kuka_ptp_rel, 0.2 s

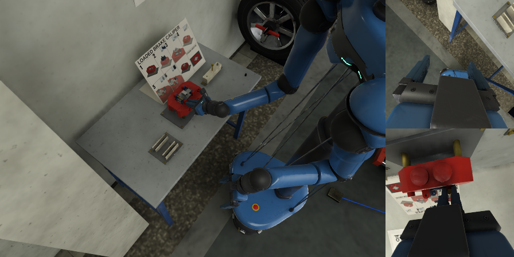R joints -16 -8 89 -59 -54 -102, 519 -245 131, 70 -51 -50, 59 81 0, 11. L joints 11 -27 133 5 -77 -11, 368 251 203, 48 0 -88, 0 -100 0, 94. Torso joints 845. Base. Camera 471 532 1274, 2 -48 -88, -100 -1 -2

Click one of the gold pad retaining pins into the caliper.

R: PTP_REL {A1 1.28, A2 1.01, A3 -1.21, A4 0.24, A5 1.17, A6 -0.65}
R: GRIP(0.4)
L: PTP_REL {A1 -0.17, A2 0.12, A3 -0.09, A4 -0.11, A5 -0.05, A6 0.17}
